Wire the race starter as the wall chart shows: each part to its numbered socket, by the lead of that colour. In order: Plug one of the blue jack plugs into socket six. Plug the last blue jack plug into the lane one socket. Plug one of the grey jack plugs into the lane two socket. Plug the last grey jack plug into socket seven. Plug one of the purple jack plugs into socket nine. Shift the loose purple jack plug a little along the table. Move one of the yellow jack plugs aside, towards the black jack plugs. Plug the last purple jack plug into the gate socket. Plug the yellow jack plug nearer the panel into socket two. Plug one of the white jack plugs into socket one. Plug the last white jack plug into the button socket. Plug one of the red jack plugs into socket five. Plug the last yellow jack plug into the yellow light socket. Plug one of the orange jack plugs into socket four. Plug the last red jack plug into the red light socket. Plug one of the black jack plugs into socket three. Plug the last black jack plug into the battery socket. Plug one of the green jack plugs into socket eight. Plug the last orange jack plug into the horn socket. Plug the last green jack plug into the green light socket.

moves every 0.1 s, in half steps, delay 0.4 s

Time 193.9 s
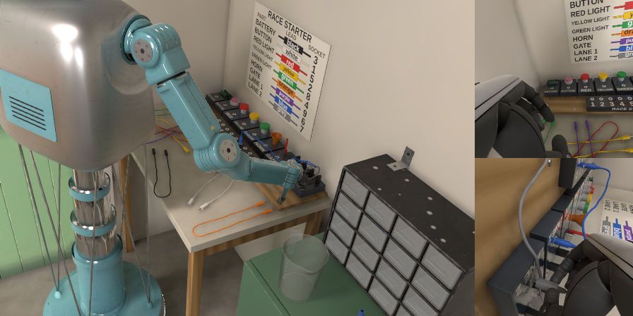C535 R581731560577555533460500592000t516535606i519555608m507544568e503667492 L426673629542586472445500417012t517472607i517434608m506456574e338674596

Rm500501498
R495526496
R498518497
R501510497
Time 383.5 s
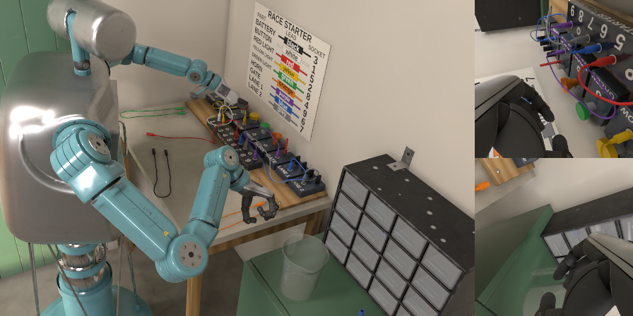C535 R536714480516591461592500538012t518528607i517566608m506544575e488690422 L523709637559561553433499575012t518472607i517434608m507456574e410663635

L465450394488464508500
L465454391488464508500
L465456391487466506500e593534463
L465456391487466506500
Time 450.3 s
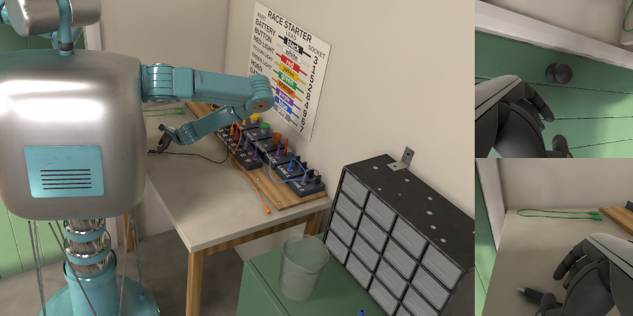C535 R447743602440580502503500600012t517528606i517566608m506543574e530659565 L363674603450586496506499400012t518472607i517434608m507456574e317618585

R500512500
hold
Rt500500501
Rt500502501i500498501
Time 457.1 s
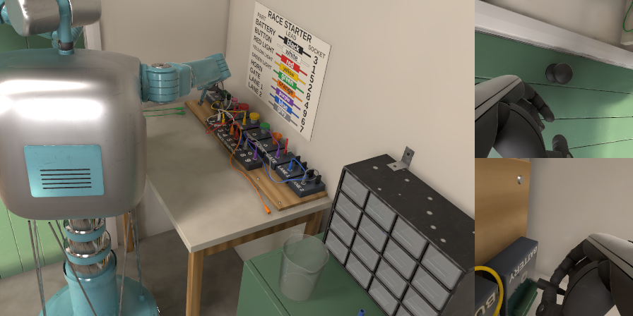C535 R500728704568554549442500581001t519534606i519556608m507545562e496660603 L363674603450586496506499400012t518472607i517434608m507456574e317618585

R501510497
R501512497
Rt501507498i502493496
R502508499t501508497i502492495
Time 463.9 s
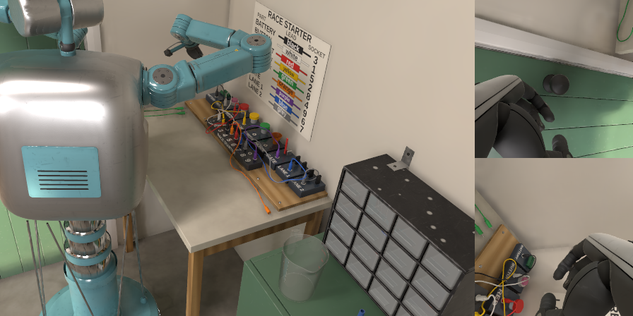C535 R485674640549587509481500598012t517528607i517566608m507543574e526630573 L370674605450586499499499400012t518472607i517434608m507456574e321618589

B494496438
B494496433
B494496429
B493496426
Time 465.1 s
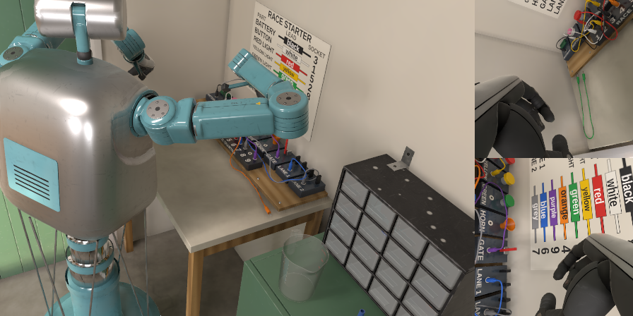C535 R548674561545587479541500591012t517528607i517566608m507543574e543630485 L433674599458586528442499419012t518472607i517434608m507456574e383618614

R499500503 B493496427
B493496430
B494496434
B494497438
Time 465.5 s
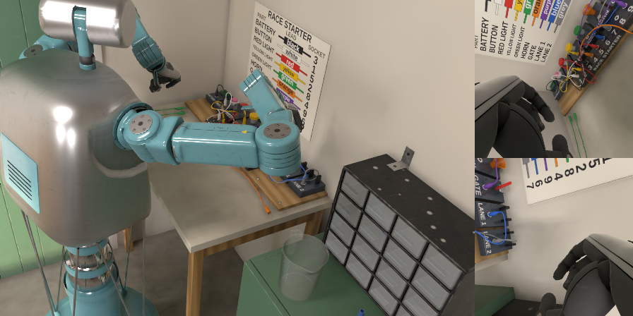C535 R558674521539587469563500578012t517528607i517566608m507543574e534630448 L456674586467586538424499435012t518472607i517434608m507456574e411618613

B495497444
B495497450
B496497455
B497498461
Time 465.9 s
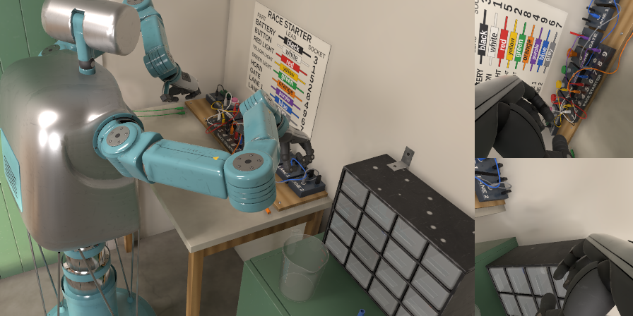C535 R558674485531587461578500563012t517528607i517566608m507543574e519630419 L473674571475586544412499453012t518472607i517434608m507456574e435618606

B497498469
B498499476
B499499483
B499499491
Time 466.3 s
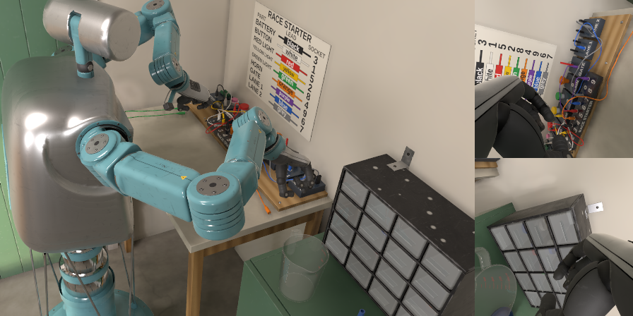C535 R553674460525587457586500550012t517528607i517566608m507543574e504630400 L482674558483586547405499467012t518472607i517434608m507456574e451618598

hold
hold
hold
hold
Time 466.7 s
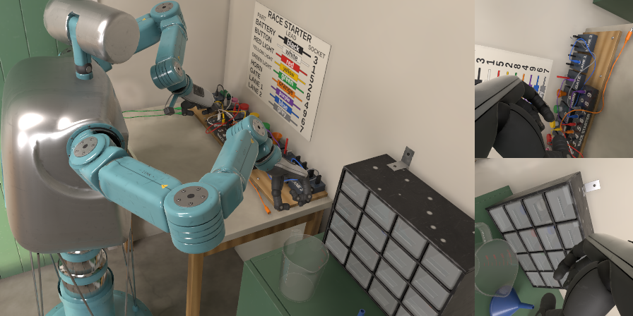C535 R550674450522587455590500544012t517528607i517566608m507543574e495630391 L486674552486586548403499474012t518472607i517434608m507456574e459618593

hold
L496506517500498500500e487488513
L491514537496494498500e469476530
L484524570485480495500e440470558
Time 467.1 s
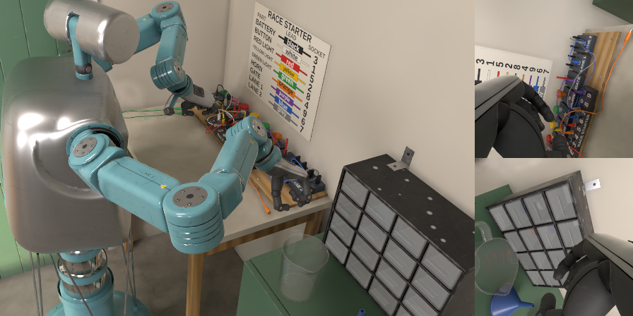C535 R550674450522587455590500544012t517528607i517566608m507543574e495630391 L486674551486586548403499474012t518472607i517434608m507456574e459618593

L476532599475466490500e413480586
L472536614471458485500e400518603
L470542619470454484500e388548606
L470546619472454482500e379562593
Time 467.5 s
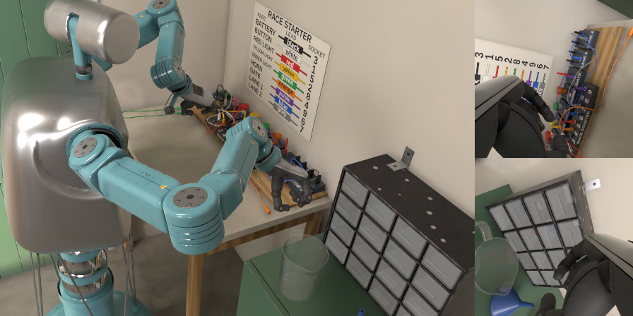C535 R550674449522587455590500544012t517528607i517566608m507543574e495630391 L484676557485588546404499470012t518472607i517434608m507456574e456616596

L472544618474454479500e368570579
L469546618478456476500e361580562
L468548619479456475500
L468550619483456473500
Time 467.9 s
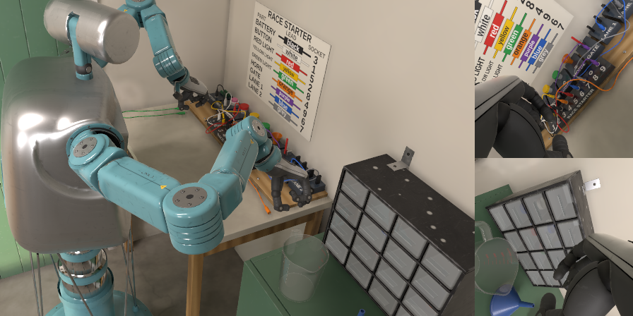C535 R550674449522587455590500544012t517528607i517566608m507543574e495630391 L478685581484597520419499442012t518472607i517434608m507456574e435618616

L468552616484456472500
L469552613488456470500
L470554612490456470500
L470556612492456469500
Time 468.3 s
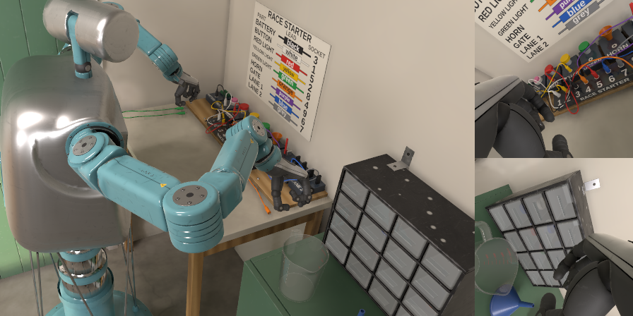C535 R550674449522587455590500544012t517528607i517566608m507543574e495629391 L472695605499600500442499418012t518472607i517434608m507456574e405634630

L472558611494456468500e447522484
L474562607496456469500e469518489
L477566603498458468500e492510498
L479570600501460468500
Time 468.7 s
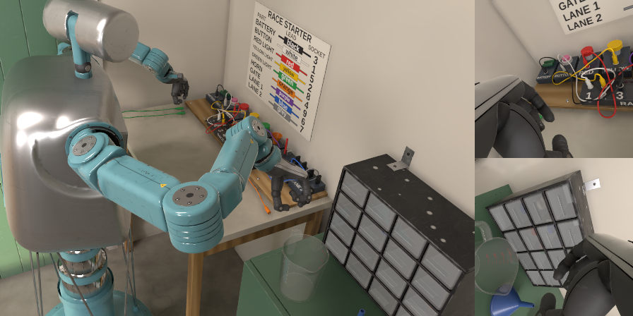C535 R550674449522587455590500544012t517528607i517566608m507543574e495629391 L466707630521597493472499404012t518472607i517434608m507456574e381644629

L481576596505462471500
L491580582505470478500
L499578565503480486500e563522512
L505560540502488492500e548526507
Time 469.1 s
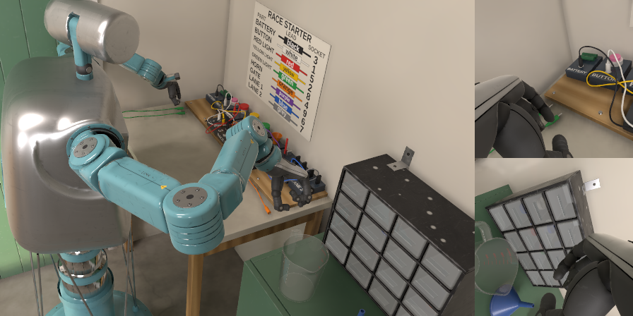C535 R550673449522587455590500544012t517528607i517566608m507543574e495630391 L461721653545590501503499400012t518472607i517434608m507456574e374648626

L506542517
L509520503
hold
hold
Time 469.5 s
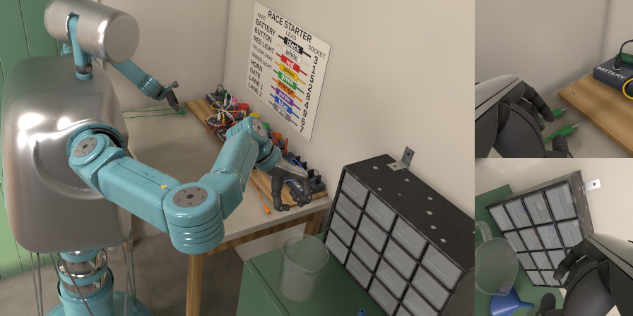C535 R550674449522587455590500544012t517528607i517566608m507543574e495630391 L459737670555582513522500403012t518472607i517434608m507456574e384650629

hold
L500484500
L498462501
L491432501
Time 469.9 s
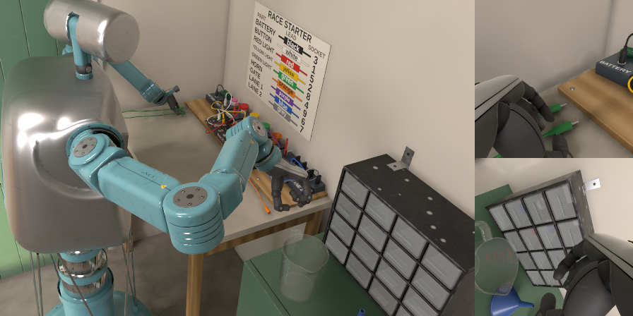C535 R550674449522587455590500544012t517528607i517566608m507543574e495630391 L460741671556582514524500403012t518472607i517434608m507456574e388653629

L479416501
L460446505501498497500
L449498509501496494500
L466550510
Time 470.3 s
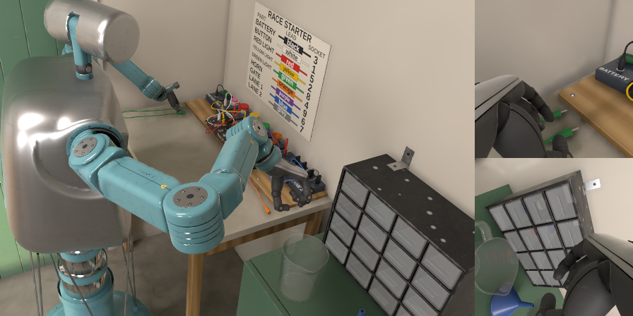C535 R550674449522587455590500544012t517528607i517566608m507543574e495630391 L460735671556582514524500403012t518472607i517434608m507456574e386652629

L491578508500498500500
L506568506
L507544503
L501520502
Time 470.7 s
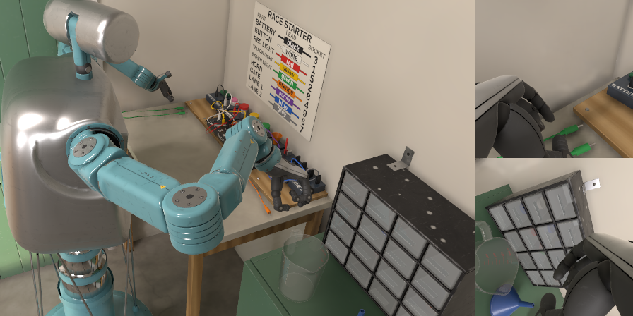C535 R550674449522587455590500544012t517528607i517566608m507543574e495630391 L452728673558580515526500403012t518472607i517434608m507456574e374648626

hold
hold
L510502501
L519504504
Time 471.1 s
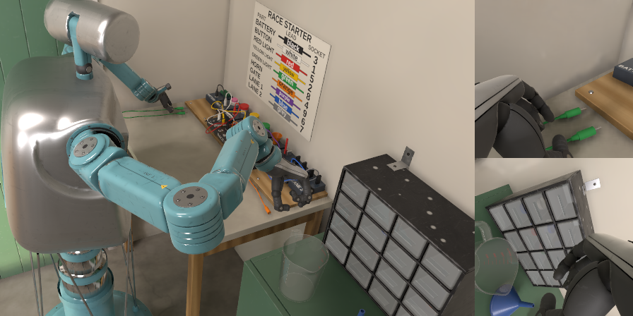C535 R550674449522587455590500544012t517528607i517566608m507543574e495630391 L452740674557580516526500403012t518472607i517434608m507456574e382652628

L530510509
L535516510
L537522509
L530524506500498500500
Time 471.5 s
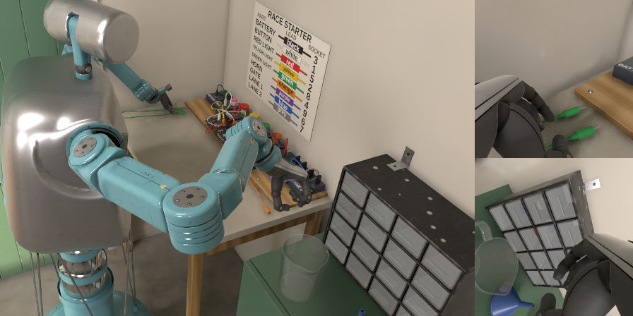C535 R550674449522587455590500544012t517528607i517566608m507543574e495630391 L454741674557580516526500403012t518472607i517434608m507456574e383652629

L518520505e521522499
L507516503
L501514502
L500510500
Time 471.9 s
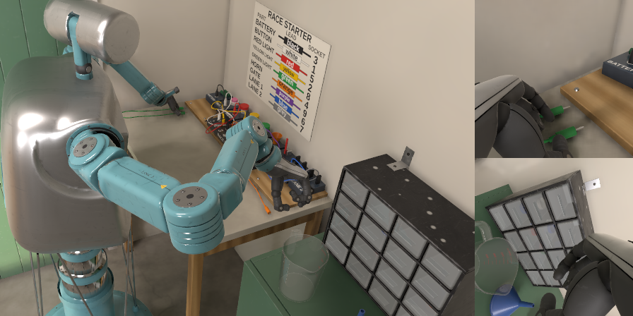C535 R550674449522587455590500544012t517528607i517566608m507543574e495630391 L461745676557581516526500404012t518472607i517434608m507456574e391655629

L500506500
hold
L500504500t499500500
Lt499498500i500503500
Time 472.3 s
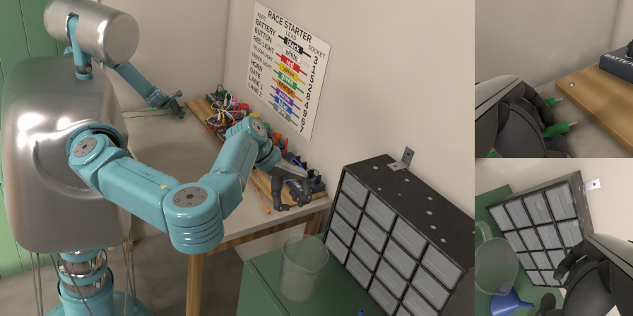C535 R550674449522587455590500544012t517528607i517566608m507543574e495630391 L463748676557580516527500404012t518472607i517434608m507456574e394659629

Lt500495500i501505500
hold
Li501505500
Li500504500
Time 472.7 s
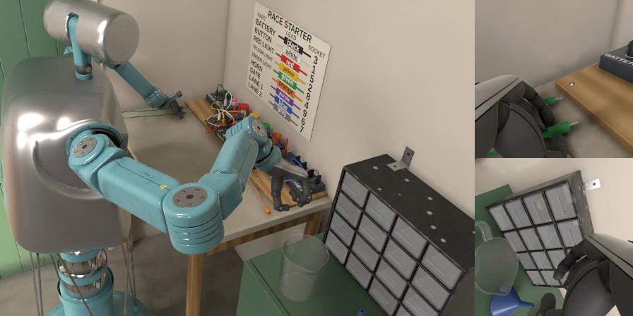C535 R550674449522587455590500544012t517528607i517566608m507543574e495630391 L463748676557580516527500404012t518472606i517434607m507456574e394659629

Lt499498500i500504500
Lt499497500i500504500
Lt499500500i500504500
Lt499499499i500501499
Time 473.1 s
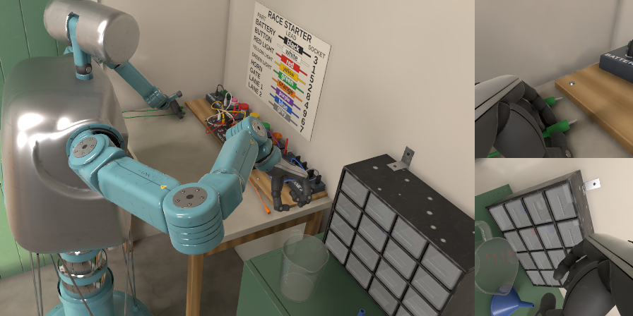C535 R550674449522587455590500544012t517528607i517566608m507543574e495630391 L463748676557580516527500404005t519468606i519440607m507456574e395659629

Lt500496497i501504497m500500497
Lt500492496i501506496
Lt500492496i501507496m500500497
Lt500494497i501506497m500500497
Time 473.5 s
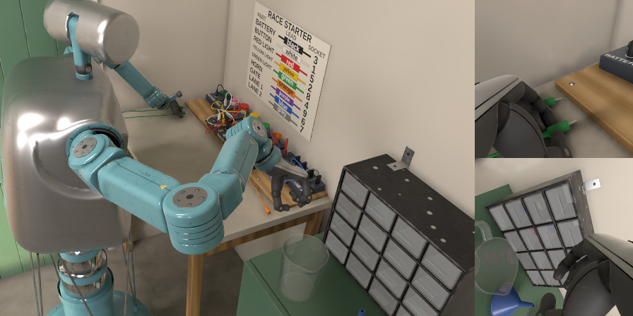C535 R550674449522587455590500544012t517528607i517566608m507543574e495630391 L463748677557580516527500404002t518467607i518443608m507456574e395659629

Lt500493497i501507497m500500497
Lt501493497m500500497
Lm500500497
Lm500500497
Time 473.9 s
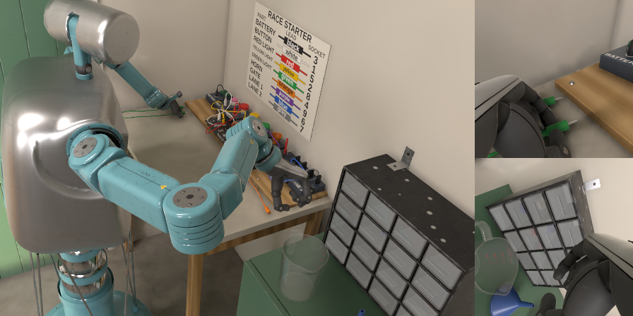C535 R550674449522587455590500544012t517528607i517566608m507543574e495630391 L463749676557580516527500404000t518465605i519444607m507456571e395659629

hold
L499494498m500500497
L501482497
L506464491
L512450478501504502500t500496499i501505498m500499498
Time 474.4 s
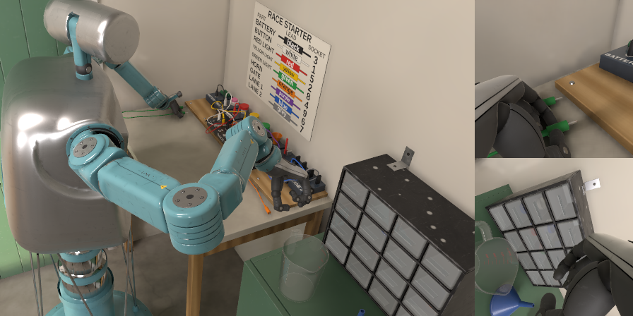C535 R550674449522587455590500544012t517528607i517566608m507543574e495630391 L463748676557580516527500404000t518465605i519444607m507456566e395659629

L523442459497516514500i501504498
L536440441494528528500
L545444426495538539500t501495498i501505497
L551452417496542545500t501494498i501506497
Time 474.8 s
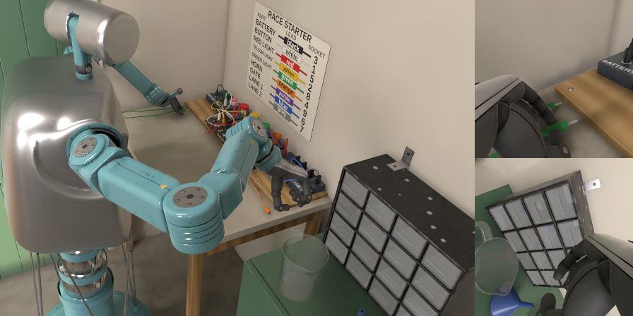C535 R550674449522587455590500544012t517528607i517566608m507543574e495630391 L463743675557581516527500404000t518465605i519444607m507456564e392657629

L556462414500544548500t501493497i501507496
L556470414504544547500t501492497i501508496
L558476412508544545500t501493497i501507496
L558480410512546545500t501495498i501506497
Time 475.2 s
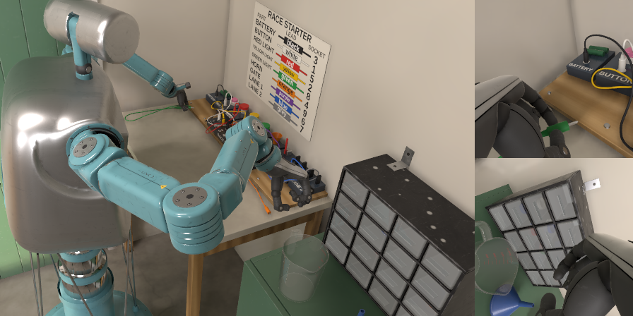C535 R550674449522587455590500544012t517528607i517566608m507543574e495630391 L470731661539592503505501400001t518465606i519444608m507455562e389652630

L558484410516544542500t501496498i501505497e602492488
L561486410519544540500t501497499i501504498
L562488412523544540500
L562492412525544539500
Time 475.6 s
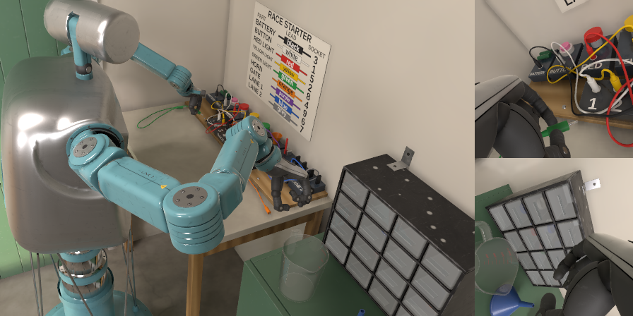C535 R550674449522586455590500544012t517528607i517566608m507543574e495630391 L481725641506600499472501404000t518465606i519444608m507455562e401651630

L562494412528542536500e614498445
L563498414532542531500e611496432
L564500415535544528500e605500422
L566502419536544526500
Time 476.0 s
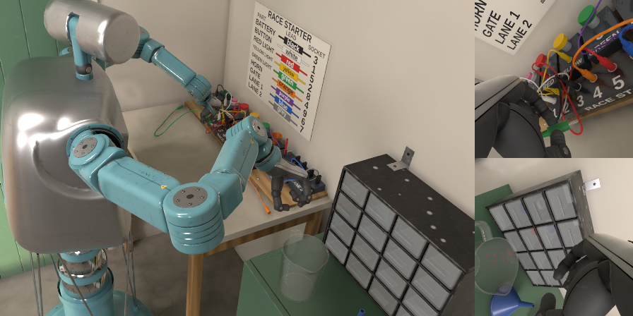C535 R550674449522586455590500544012t517528607i517566608m507543574e495630391 L493722623478596518441502419001t518466606i519444608m507455562e424650626

L571506423539544523500
L575508428541544519500t501495498i501505497
L582512439541544516500t501494498i501506497
L589514457538540511500t501493497i501507496e538546418
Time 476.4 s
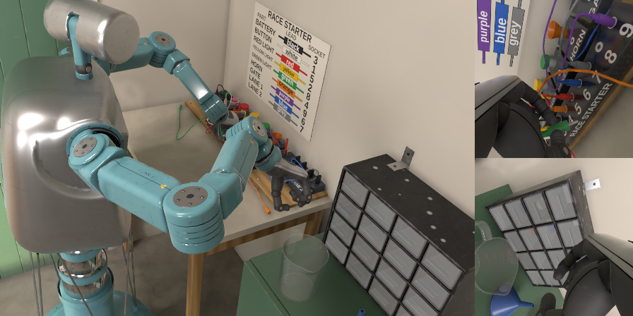C535 R550674449522586455590500544012t517528607i517566608m507543574e495630391 L507721605467581549418502443001t518466606i519444608m507455562e448650612

L582516483522524505500e518554443
L567516504508510502500t501492496i501508495
L548510514t501490495i502510495
L529506515
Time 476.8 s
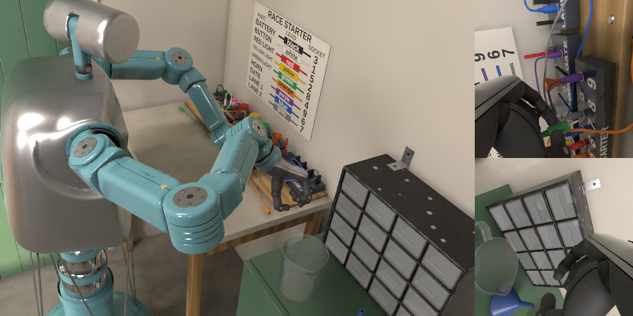C535 R550674449522587455590500544012t517528607i517566608m507543574e495630391 L524722592478557580404502472001t518465606i519444608m507455562e464654591

Lt500493497i501507497
Lt501490496i502507496
L502502503t501489495i502508495
L501502502499500498500t501488494i501509494
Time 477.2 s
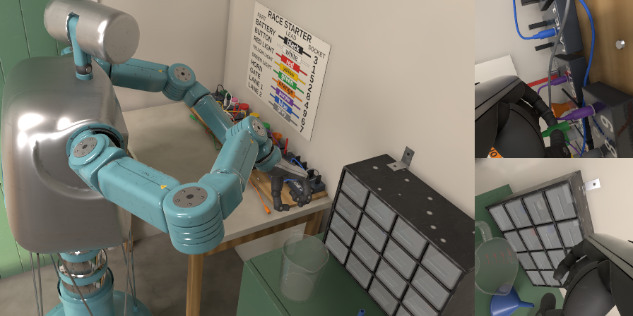C535 R550674449522587455590500544012t517528607i517566608m507543574e495630391 L537724593483550585402501479001t518466606i519445608m507455562e468663580

hold
Lt501489495
Lt501492496i501507496
Lt501494497i501505497
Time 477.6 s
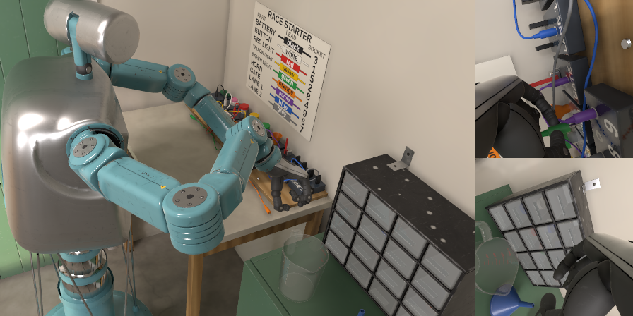C535 R550674449522587455590500544012t517528607i517566608m507543574e495630391 L538725593484550585402502480001t517466607i520445608m507455562e468663580

L499502503
L496502505
L492502510499500498500
L488504518
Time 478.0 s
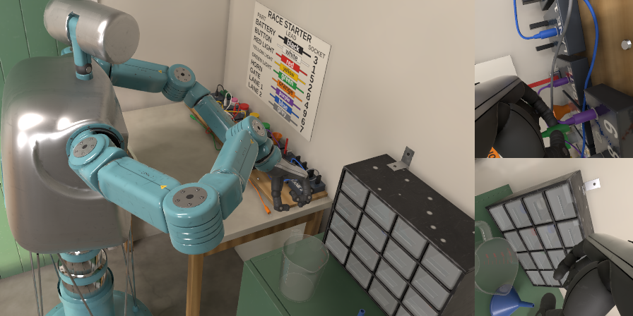C535 R550674449522587455590500544012t517528607i517566608m507543574e495630391 L538725593484551585402503480001t517466607i519445608m507455562e468663580

L483504521499500496500
L481504519t501493497i501506497
L485504517499500498500i501505497
L492504513t501494498i501505498
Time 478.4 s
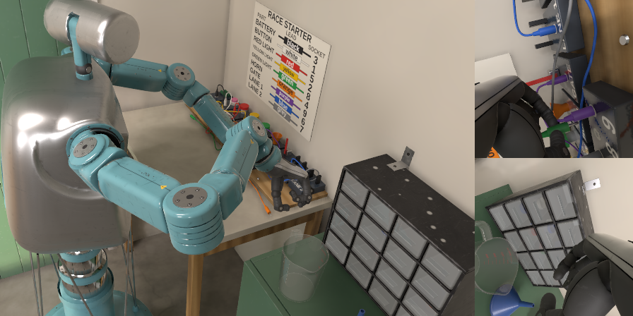C535 R550674449522587455590500544012t517528607i517566608m507543574e495630391 L537725595484551584402503480001t517466607i519445608m507455562e467663582

L497502507
hold
Li501505497
hold
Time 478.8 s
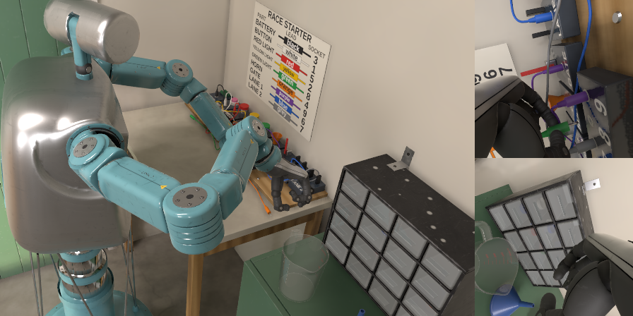C535 R550674449522587455590500544012t517528607i517566608m507543574e495630391 L534726598486552584402505480001t517466606i519444608m507455562e465663587

hold
hold
L499504498502498499500t501494497i501506497
L497506499502498496500t501493497
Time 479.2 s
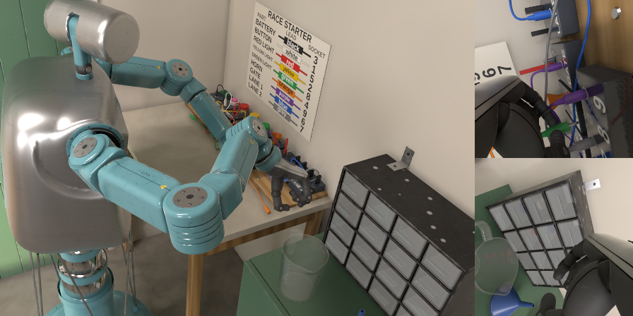C535 R550674449522587455590500544012t517528607i517566608m507543574e495630391 L534726599486552584402505480001t517465607i519444608m507455562e465663588

L497510499
L499514498
L499512498
L500508500
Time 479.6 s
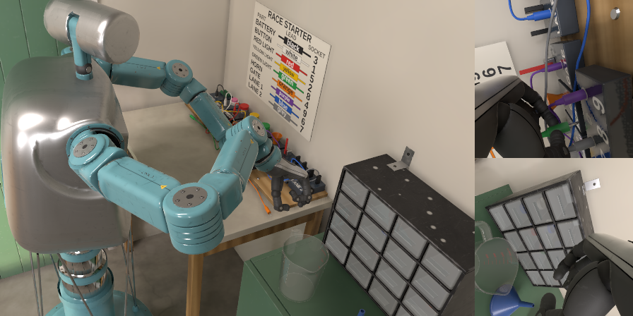C535 R550674449522587455590500544012t517528607i517566608m507543574e495630391 L533727599485552584402506479001t517465607i519444608m507455562e465663587

L500508500
L500508500
L500508500
L500510500
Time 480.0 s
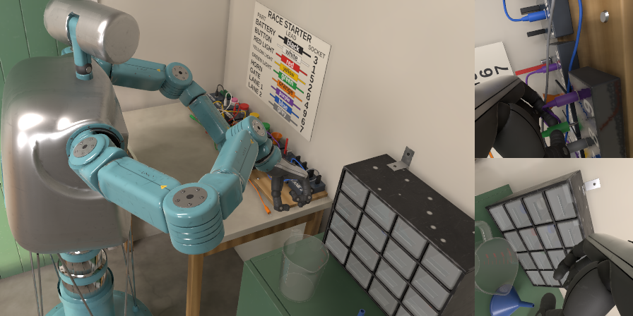C535 R550674449522587455590500544012t517528607i517566608m507543574e495630391 L533729599486551585402507479001t517465607i519444608m507455562e465665586

L498512501
L498512501i501507496
L498510501t502491496i502508496
Lt502490495i502509495
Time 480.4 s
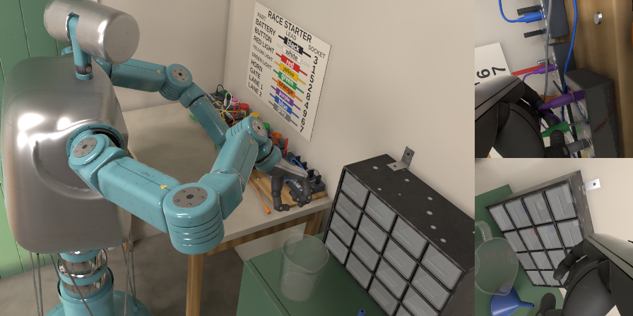C535 R550674449522587455590500544012t517528607i517566608m507543574e495630391 L533730599486551585402507479001t517465607i519444608m507455562e464666586

Lt502489495i502510494
Lt502488494i502512493
Lt502487493i502513492
hold
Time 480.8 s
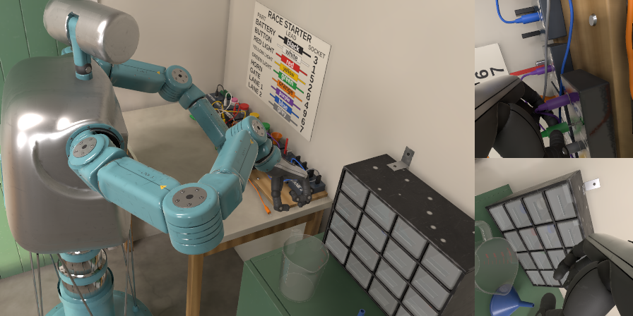C535 R550674449522587455590500544012t517528607i517566608m507543574e495630391 L533731598486551585402507479000t517465607i519444608m507455562e464667585

Lt502486493
L498508501t502484491i502515490
L496514501i502516489
L496518501
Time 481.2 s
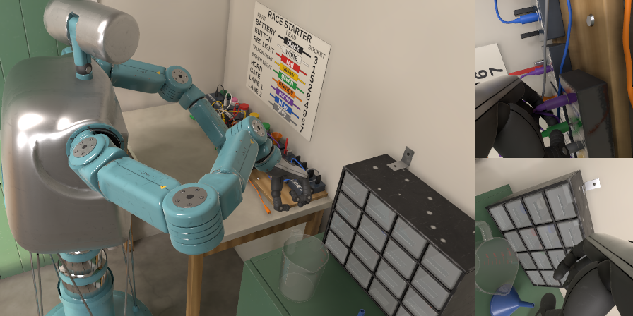C535 R550674449522587455590500544012t517528607i517566608m507543574e495630391 L533732599486551585402507479000t517465606i519444609m507455562e464667585

L496520501
L494522502
L494524502
L494526502
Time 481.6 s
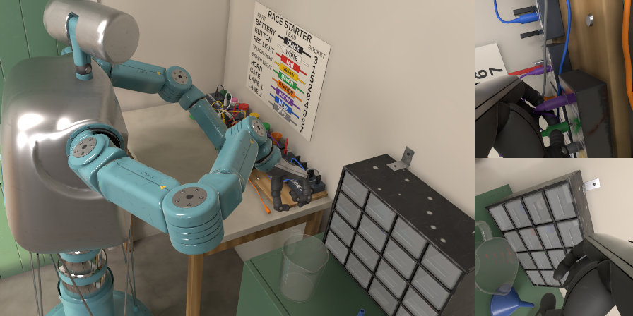C535 R550674449522587455590500544012t517528607i517566608m507543574e495630391 L533732599486551585402508479000t517465606i519444609m507455562e464667585

L494522502
L493522500
hold
L496514501
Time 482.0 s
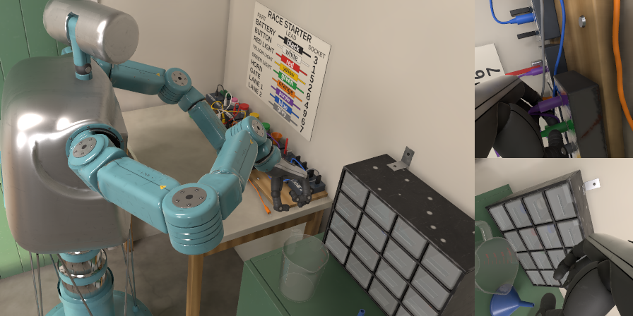C535 R550674449522587455590500544012t517528607i517566608m507543574e495630391 L533734599486551585402508479000t516464606i519444609m507455562e464669584

L500504500499502503500
L500500500
L500500500501500502500
hold
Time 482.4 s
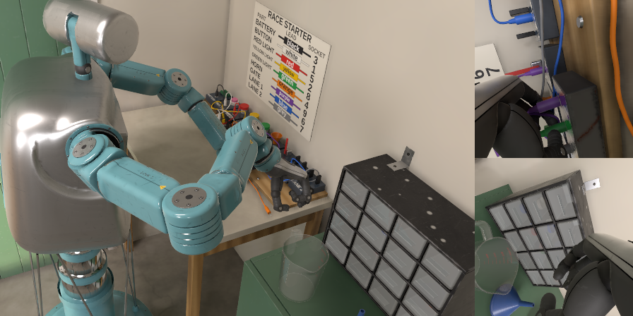C535 R550674449522587455590500544012t517528607i517566608m507543574e495630391 L533734599486551585403508479000t515464606i518443609m507455562e464669584

L500502500
hold
Lt503487493i503513492m500500502
Lt502496498i500503496m500501506
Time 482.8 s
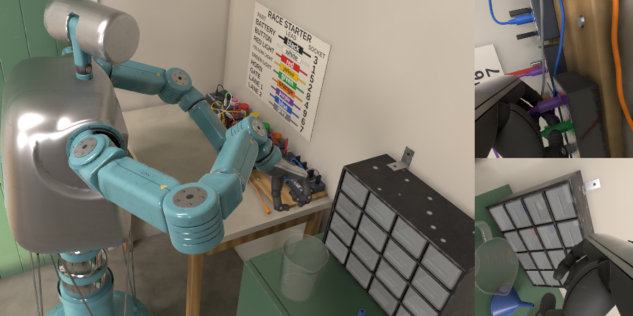C535 R550674449522587455590500544012t517528607i517566608m507543574e495630391 L533734599486551585402507480000t516464606i519444609m507455562e464669585

Lt501505500i499493499m499501510
Lt501507500i499490499m499501509
Lt501508501i499490500
Li499493500
Lt500502500m500500501
hold
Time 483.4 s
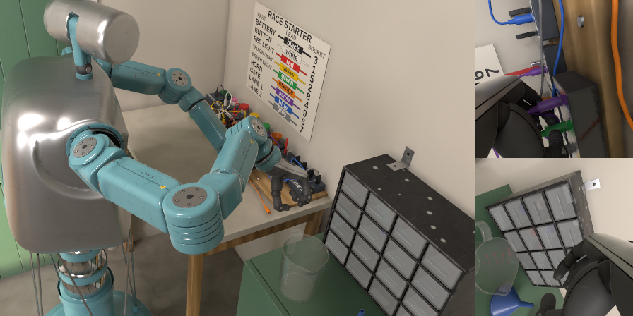C535 R550673449522587455590500544012t517528607i517566608m507543574e495630391 L533734599486551585402507480001t516465606i518442607m507456568e464669584

L501498497i500499501
L502494492i500500501
L504480481i500501501
L504466473i500502500
